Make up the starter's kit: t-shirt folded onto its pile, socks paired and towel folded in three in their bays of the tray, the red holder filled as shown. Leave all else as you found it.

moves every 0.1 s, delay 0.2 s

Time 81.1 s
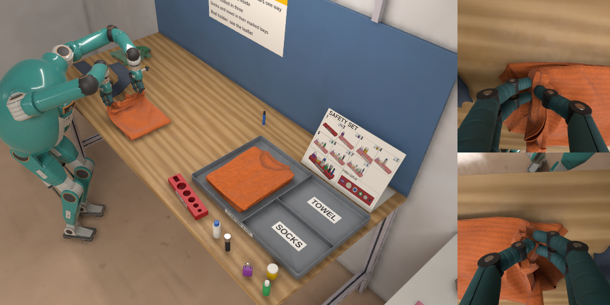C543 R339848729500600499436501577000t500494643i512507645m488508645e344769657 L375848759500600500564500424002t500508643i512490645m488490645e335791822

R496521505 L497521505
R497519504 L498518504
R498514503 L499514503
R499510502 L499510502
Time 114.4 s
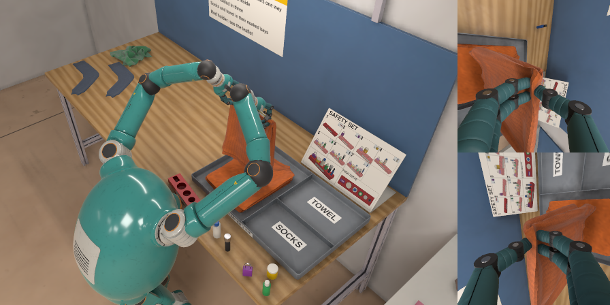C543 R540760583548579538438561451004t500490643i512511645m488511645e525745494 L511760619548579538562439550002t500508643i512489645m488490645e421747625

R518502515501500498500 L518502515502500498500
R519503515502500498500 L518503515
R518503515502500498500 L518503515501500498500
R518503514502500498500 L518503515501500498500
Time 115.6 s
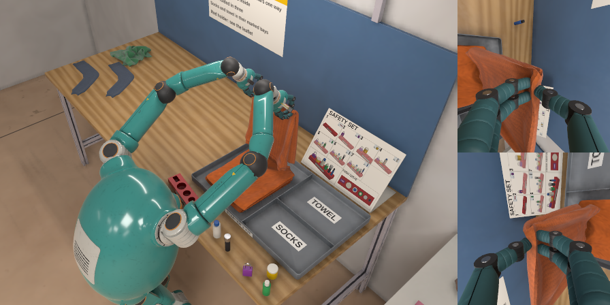C543 R565764603553573543443568454004t500490643i512510645m488511645e522752511 L536764640553573543557432545002t500508643i512489645m488490645e437753619

R518508514502500497500 L518508514502500498500
R515509512502500497500 L515510512502500498500
R513511510502500498500 L512511510502500497500t500484491
R510514508 L509513508
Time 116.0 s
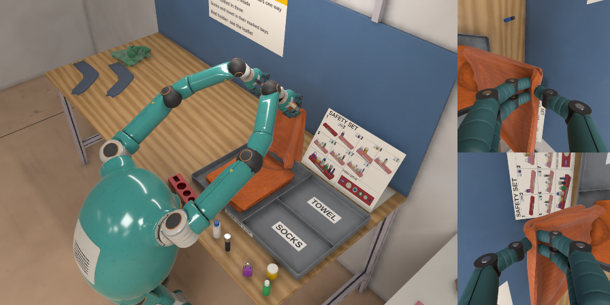C543 R574767610556570544445571456004t500490643i512510645m488511645e519756519 L544767647556570544555429544002t500508643i512489645m488490645e444757614

R507516506 L507516506
R504514504 L505515504
R503510502 L503510502
L501504501
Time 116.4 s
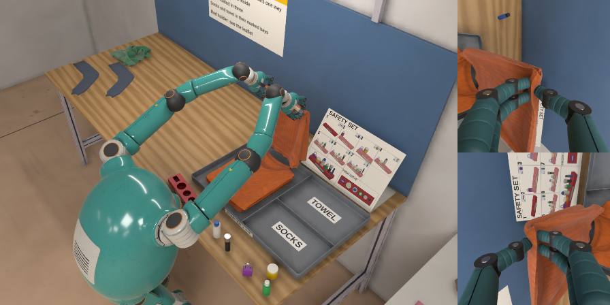C543 R578773614557569546447573457004t500490643i512510645m488511645e519760522 L549773650557568545553427543002t500508643i512489645m488490645e446760614

R500502499 L499502500
R497504498 L497504498
R495508496 L495507496500500501500
R493511493 L493511494
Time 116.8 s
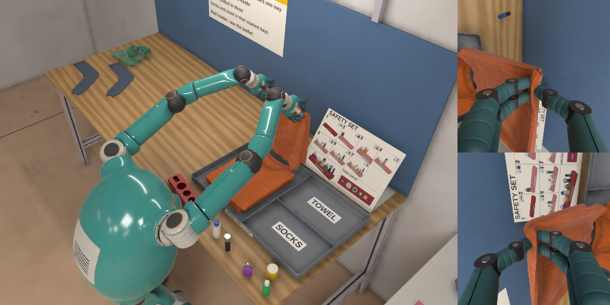C543 R579776614557568546447573457004t500490643i512510645m488511645e519761522 L550776651557568545553427543002t500508643i512489645m488490645e446762615

R490513491499500501500 L490513492499500501500
R487514490 L487514490
R485513489499500501500 L486513489
R485512488499500502500 L485512488499500501500
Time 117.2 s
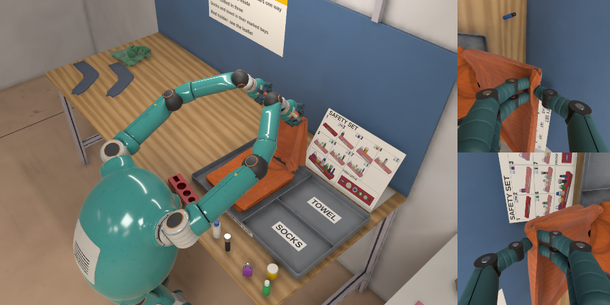C543 R576781612557569545446573457004t500490643i512510645m488511645e525762516 L547781648556569545554428543002t500508643i512489645m488490645e442763620

R484510487 L485510487
R484509487e507495483 L484509487499500501500
R483509486499500501500 L483509487
R482508486 L483508487499500501500e486497508
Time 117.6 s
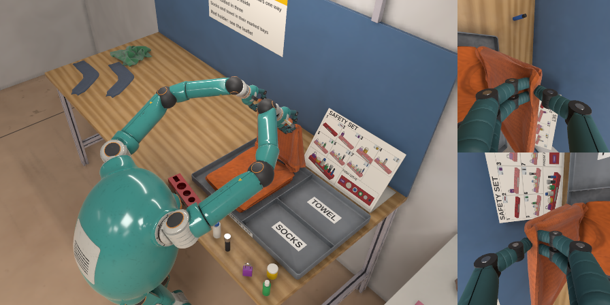C543 R569786607556570545445571456004t500490643i512510645m488511645e529762508 L540786643556570545555428543002t500508643i512489645m488490645e435764626

R483509487499500501500 L483509487e488497507
R484509487499500501500 L484509487499500501500e490498506
R484510487499499502500 L484511487
R485509487 L485509487499500501500
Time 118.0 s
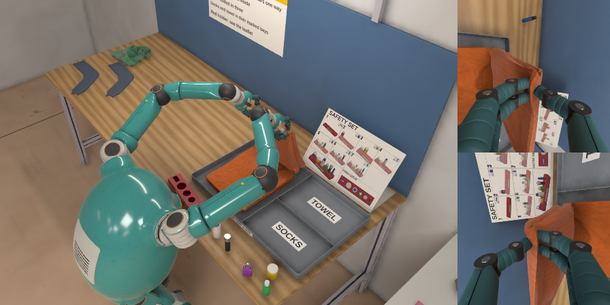C543 R562790601555571544445571456004t500490643i512510645m488511645e532761501 L532790637555571544555429544002t500508643i512489645m488490645e429764630

R485512488499500501500 L485512488
R485513488498500501500 L486513488499500501500
R485513488 L486513488
R485514488499500501500 L486513489499500501500
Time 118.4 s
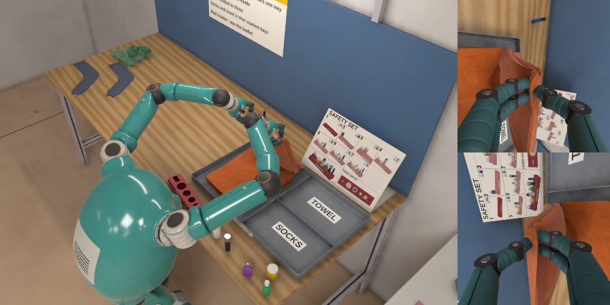C543 R555795595554572544444570455004t500490643i512510645m488511645e534762496 L526795632554572544556431545002t500508643i512489645m488490645e424764633

R486514488 L486514489
R486514489499500501500 L486514488499500501500
R486514490 L486514489
R487514490499500501500 L488513490499500501500
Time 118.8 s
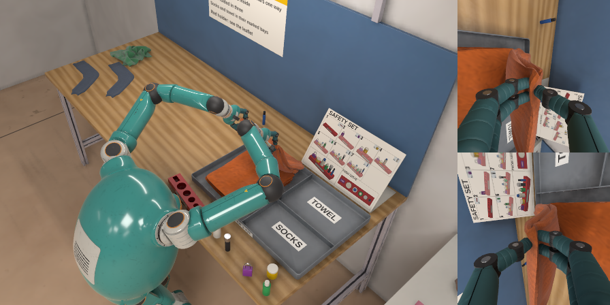C543 R548801590553573543443568454004t500490643i512510645m488511645e535763492 L519801627553573543557432545002t500508643i512489645m488490645e421766635

R489513491e501499495 L489513491
R492510493e500499497 L492510493
R494506495 L494507496
R497504497499500501500 L497504498
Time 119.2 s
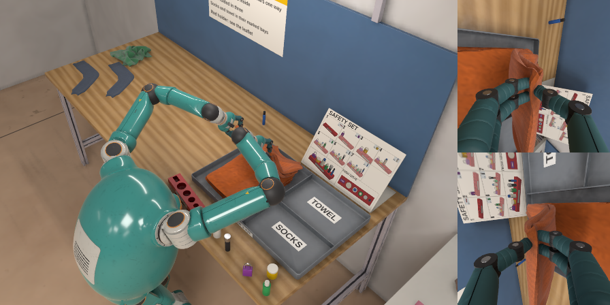C543 R542808585553574542442568454004t500490643i512510645m488511645e536764490 L513808622553574542558433546002t500508643i512489645m488490645e418768637

hold
hold
hold
hold
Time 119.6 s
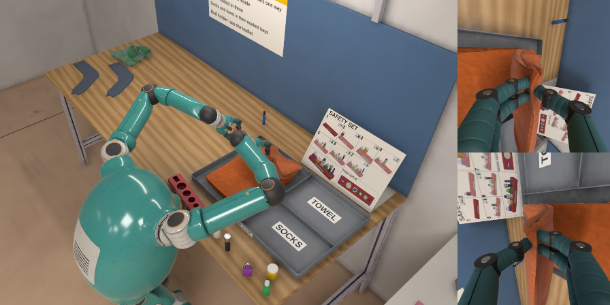C543 R541809584552574542442567453004t500490643i512510645m488511645e536764490 L512809621552574542558433546002t500508643i512489645m488490645e418768637

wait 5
R497502498 L497502498
R494504495 L493504495499500501500
R491506492500500501500 L490506492
R488507490499500501500 L488507490499500501500t500484492
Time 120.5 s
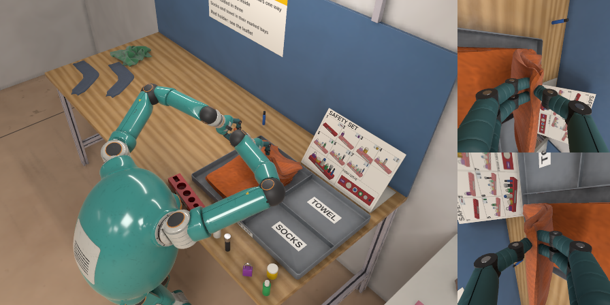C543 R541810584552575542442567453004t500490643i512510645m488511645e536764490 L512810620552574542558433546002t500508643i512489645m488490645e418768637

R486509489499500501500 L487509489499500501500
R486510489499500501500 L487511489499500501500
R487511489498500502500 L487512489499500502500
R487512490 L487511490e497499501
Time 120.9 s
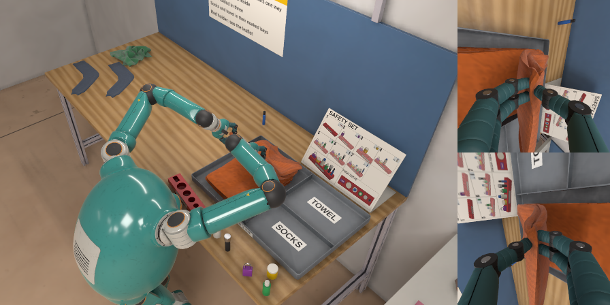C543 R536813580551575541441566453004t500490643i512510645m488511645e537765488 L507813616551576541559435547002t500508643i512489645m488490645e416769638

R487513490499500501500 L487512490499499501500
R488513490499500501500 L488512490498499501500
R488512490498500502500e500499499 L489512490498500502500
R488513491 L489513491m500515494
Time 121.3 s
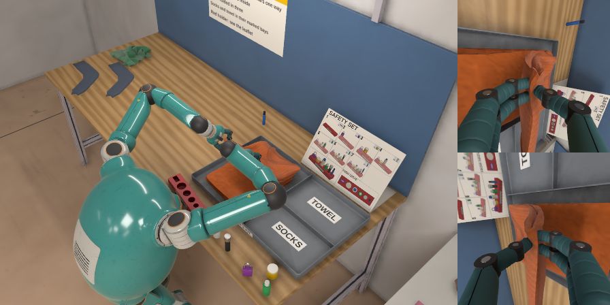C543 R530818576550577540440564452004t500490643i512511645m488511645e538766487 L501818612550577540560436548002t500508643i512489645m488489645e416769638

R489513491499500501500 L489514491499500501500
R490515491498500502500 L489515492498500502500
R490514492498500503500 L490514492498500502500i500514494
R489515492498500502500 L491516492498500502500t500483491
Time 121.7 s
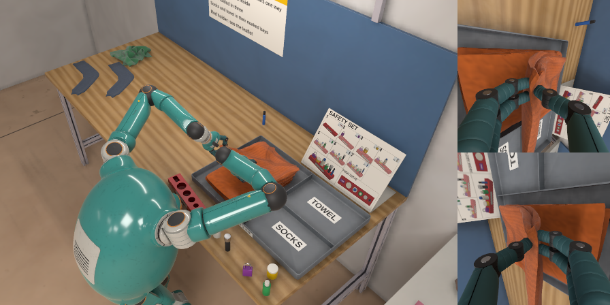C543 R525824571548579538439562451004t500490643i512511645m488511645e538767487 L496824608548579539561438549002t500508643i512489645m488490646e415771639

R490516492498500502500 L491516492498500503500
R491517493498500502500 L491517493
R492517493498500502500 L492517493498500502500
R492517493498500503500 L492517494498500502500
